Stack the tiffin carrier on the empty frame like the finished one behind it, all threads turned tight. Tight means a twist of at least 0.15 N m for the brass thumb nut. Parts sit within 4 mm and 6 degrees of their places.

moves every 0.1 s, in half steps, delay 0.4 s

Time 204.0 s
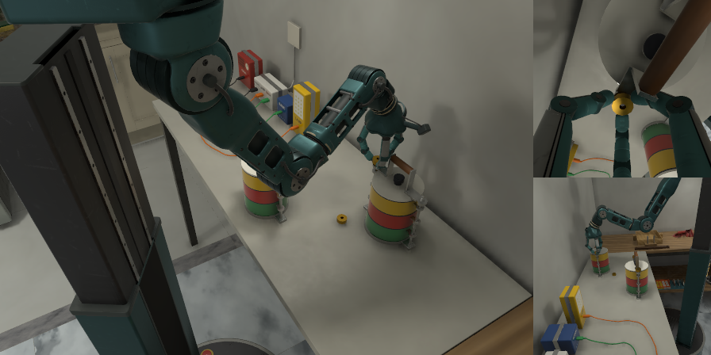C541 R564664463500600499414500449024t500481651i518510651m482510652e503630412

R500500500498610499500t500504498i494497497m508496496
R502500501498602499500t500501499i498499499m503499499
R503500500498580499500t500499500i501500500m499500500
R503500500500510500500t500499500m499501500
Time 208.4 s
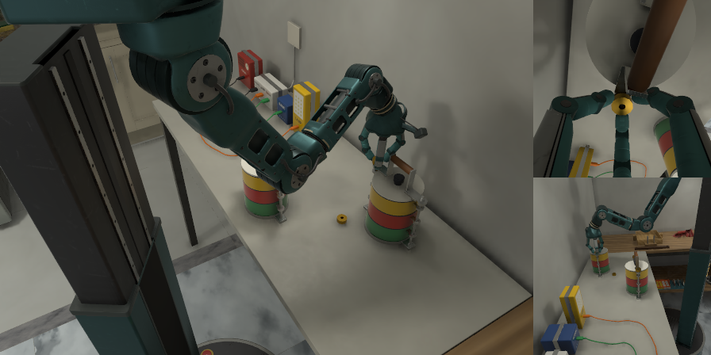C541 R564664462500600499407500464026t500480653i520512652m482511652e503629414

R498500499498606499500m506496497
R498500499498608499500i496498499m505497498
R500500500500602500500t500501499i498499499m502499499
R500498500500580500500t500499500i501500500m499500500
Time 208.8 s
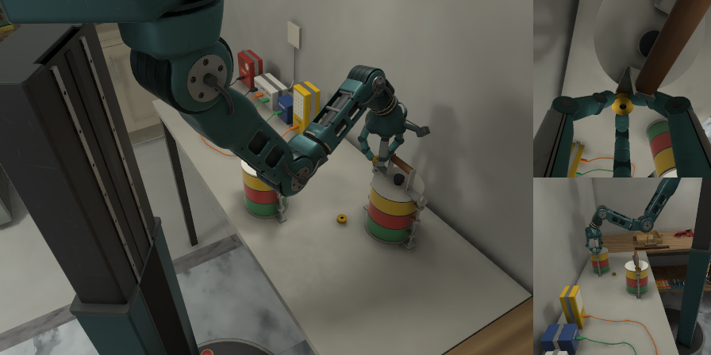C541 R564664463499600500402499480022t500481651i517510651m483510651e504628414

R500500500498510499500m499501500
R500500500500440500500t500498500i501501500m498501500
R498500499500402500500
R500498497500392500500t500501501i502501501m501499501
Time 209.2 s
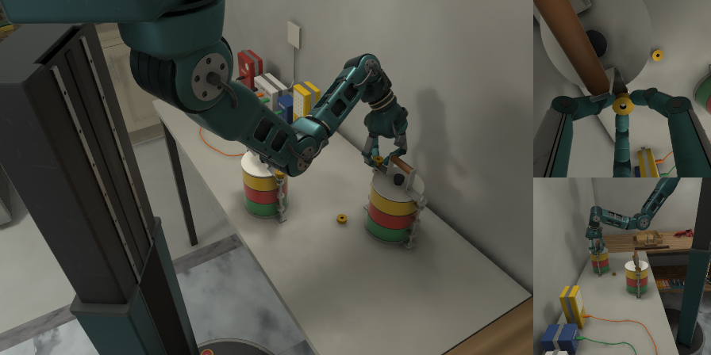C541 R564664462500600500410499544023t500481651i518510652m482510652e506624421

R501500498500390500500t500503501m503498501
R502500501503398500500t500498501
R502500501503440500500t500501499i497498499m502499498
R501500498500492500500t500504498i492496497m506496496
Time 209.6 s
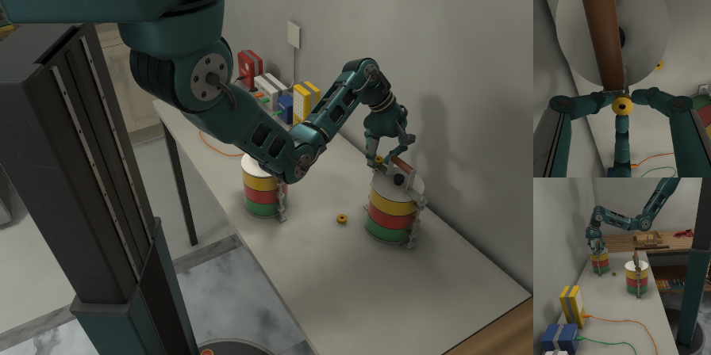C541 R564664462499600499400499493027t500479652i519511652m481511652e504628416

R500500497500550500500t500508496i489493495m510494494
R498500499500590500500
R500498500500608500500t500505498i493496497m509495496
R500498500498608499500t500504499i495497498m507496497
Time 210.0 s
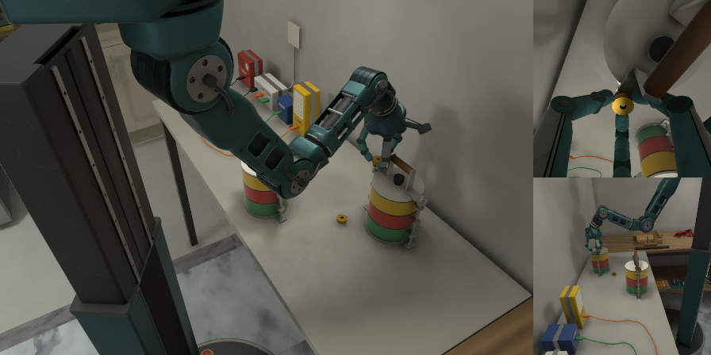C541 R564664463500600500413500450025t500480652i518511652m482511652e503630412

R500498500498600499500t500501499i498499499m502499499
R502498501498580499500t500499500i501500500m499500500
R502498501500512500500t500499500m499501500
R500498500502440501500t500498500i501501500m499501500
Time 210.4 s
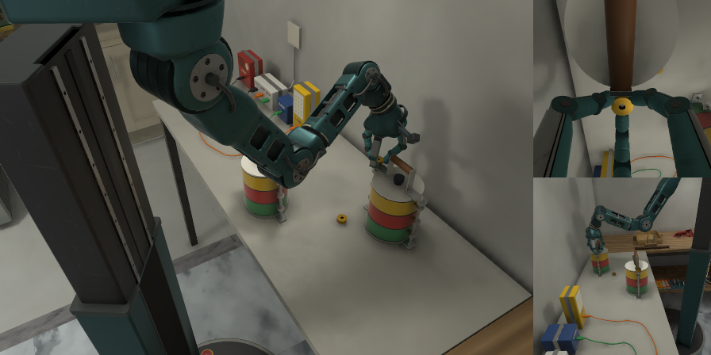C541 R564664462499600500401499510023t500481651i517510651m482510652e504627416

R500500497502402501500
R500500497500392500500t500501501i501501501m501499501
R500500500501390498500t500500501i499499500m502499500
R502500501501398498500t500504499i494497498m506497498
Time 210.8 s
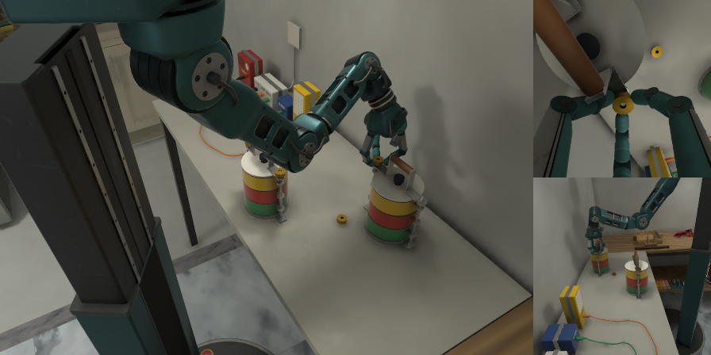C541 R564664463499600500405499531026t500479652i519511652m481511652e505624420

R503500500501440498500t500506497i490494495m510494495
R501500498500492500500t500507497i490494495
R501500498500548500500
R500500500500590500500t500505498
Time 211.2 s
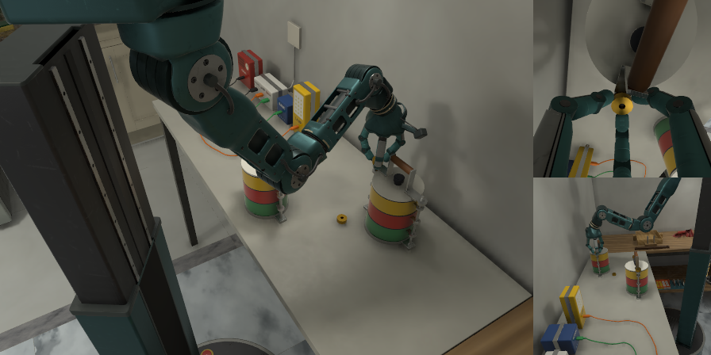C541 R564664463500600500407500464026t500479652i519511652m481511653e503629414

R500500500500608500500
R500498500500610500500t500504499i494497498m507496497
R502498501498600499500t500501499i498499499m502499499
R502498501498580499500t500499500i501500500m499500500
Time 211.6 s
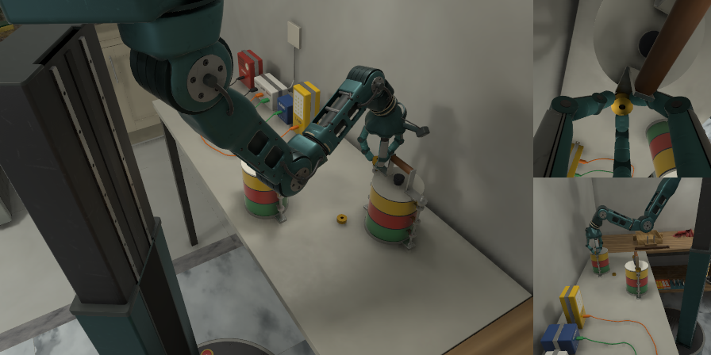C541 R564664462500600500405500470022t500481651i517510651m483510652e503629413

R500498500500512500500m499501500
R500500500500440500500t500498500i501500500m499501500
R501502498500402500500t500499500
R501500498500392500500t500498501i501501501m501499501
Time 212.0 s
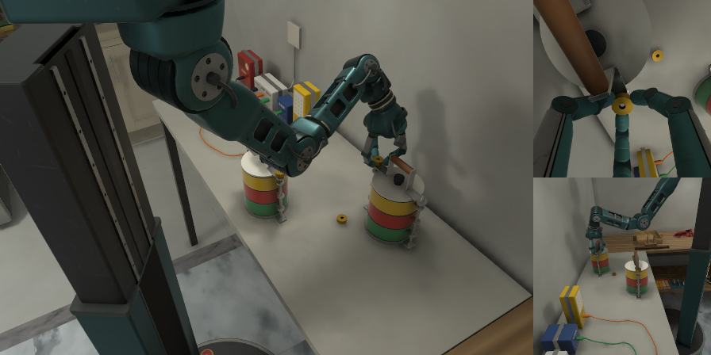C541 R564664462500600500410500543024t500481651i518510652m482510652e506624421

R500500500502396501500t500500501i499499500m501499500
R500500500502408501500t500504499i495497498m506496498
R500500500501442498500t500508497i490494495m510494495
R501500498i490494495
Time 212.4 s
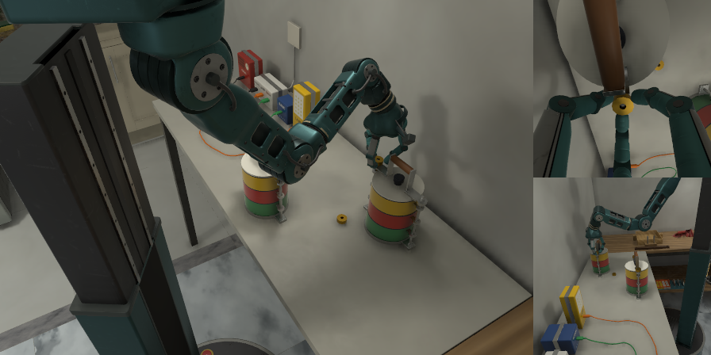C541 R564664462500600500400500503027t500479651i519511652m481511652e504626418

Rt500507497i490494496m510494495
Rt500503499i494497498m507496497
R500498500502508501500
R500500500502544501500
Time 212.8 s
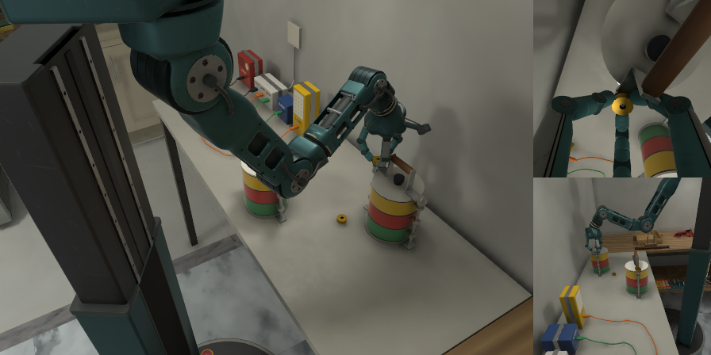C541 R564664463500600500413500450022t500481651i517510651m483510652e503630412

R500500500500584500500
R500500500497606500500
R500500500497608500500i495497498m506497498
R500500500498600499500t500501499i498499499m502499499
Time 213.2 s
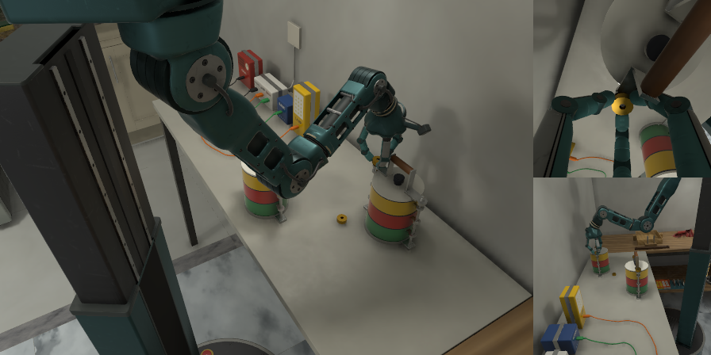C541 R564664462500600500410500456023t500481651i517510651m483510652e503630412

R500498500501580498500t500499500i501500500m499500500
R500500500500512500500t500498500i501501500m499501500
R500500500500440500500t500498500i502501500m498501500
R500500500500402500500
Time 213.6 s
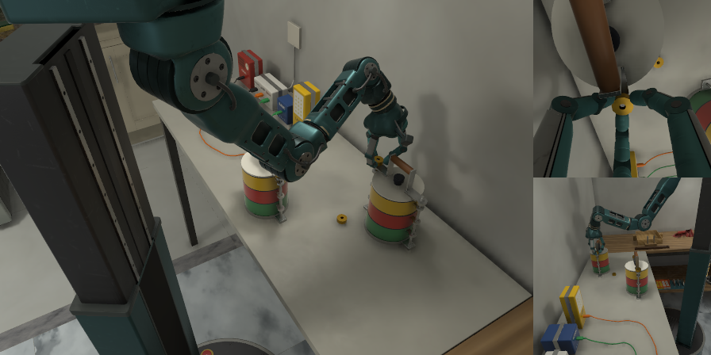C541 R564664462499600500404500528023t500481651i517510652m483510652e505626419

R500498500500392500500t500501501i499499501m502499500
R500500500500390500500t500503501i497498501m503498500
R501500498501398498500
R501500498503442500500t500501499i498499498m502499499
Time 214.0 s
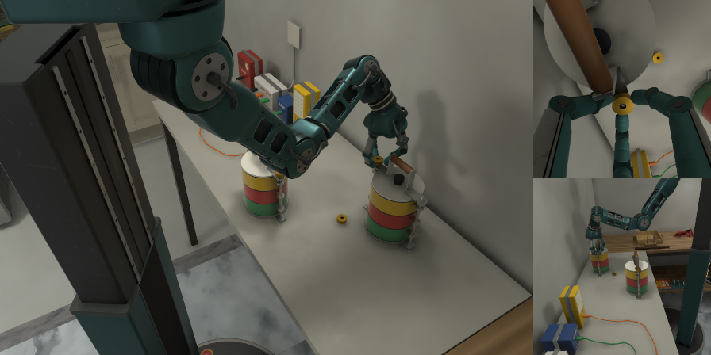C541 R564664462500600500402500522027t500479651i519511652m481511652e505625420

R500502500502494501500t500504497i494497496m507496496
R500502500499548502500t500505497i493496496m509495495
R498500499500588500500t500504498i495497497m507496496
R498498499500606500500i495497498
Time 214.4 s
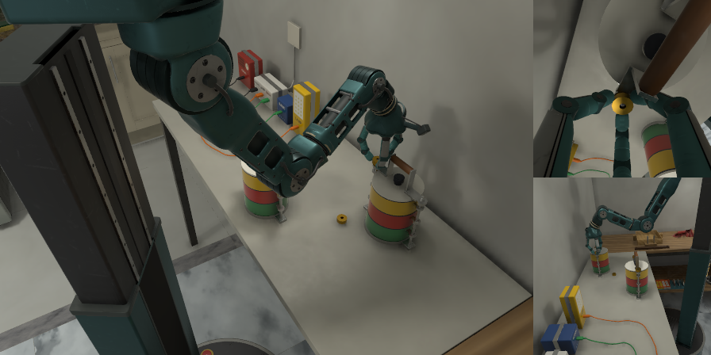C541 R564664462500600500413500450024t500480653i518510653m482511653e503630412

R500498500498610499500t500503499m505497498
R500498500498600499500t500501500i499499500m502499500
R500498500498578499500t500499500i501500500m499500500
R500498500500512500500t500499500i501501500
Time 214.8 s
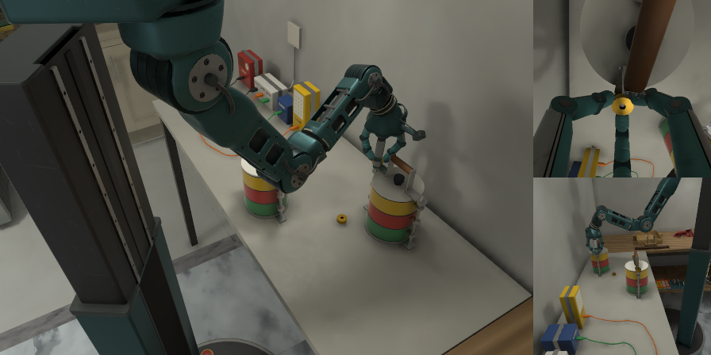C541 R564664462499600501401500490023t500480651i517510651m483510651e503629414

R500500500500442500500t500498500i501501500m499501500
R500500500500402500500
R498500499500392500500t500501501i498499501m501499501
R501500498502390501500t500501500i498499500m501499500
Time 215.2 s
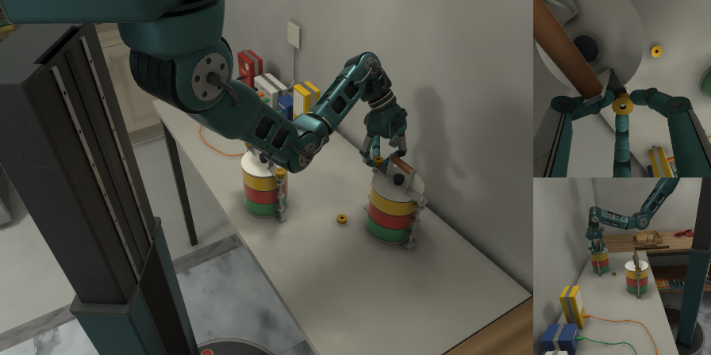C541 R564664462500600500413500550025t500479652i518511652m482510652e506623422

R501500498502398501500t500504498i494496497m506497497
R503500500501440498500t500508497i490494495m510494495
R501500498501492498500t500507497i490494495
R501498498500548500500
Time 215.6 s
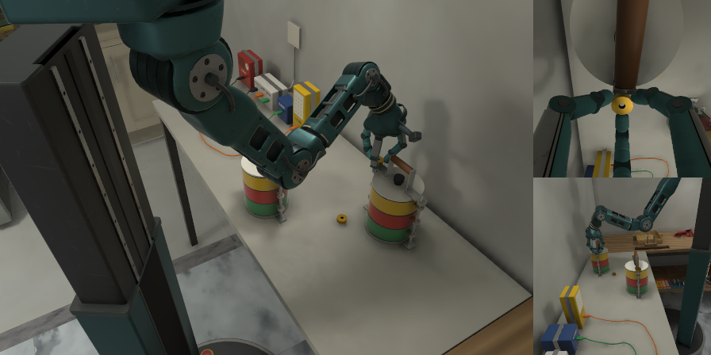C541 R564664463500600500402499483026t500478652i519511653m482511652e504628416

R500500500500590500500t500504498i493496496m508495496
R500500500500608500500t500503499i494497497m507496497
R500498500500608500500i495497498m506497498
R500498500498600499500t500501499i498499499m502499499
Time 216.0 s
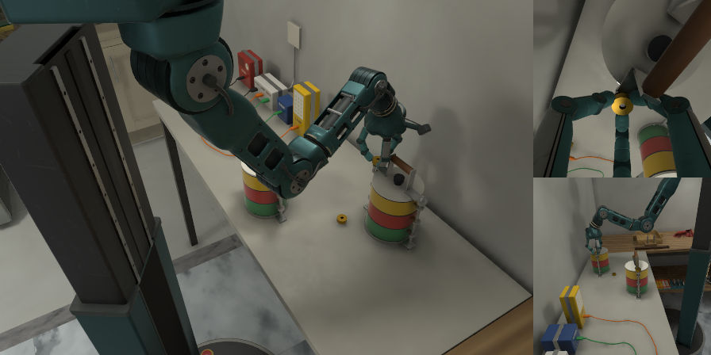C541 R564664462500600500408500462022t500481651i517510652m483510652e503629412

R500498500498578499500t500499500i501500500m499500500
R500498500500510500500m499501500
R500500500499440502500t500498500i501501500m498501500
R498500499500404500500
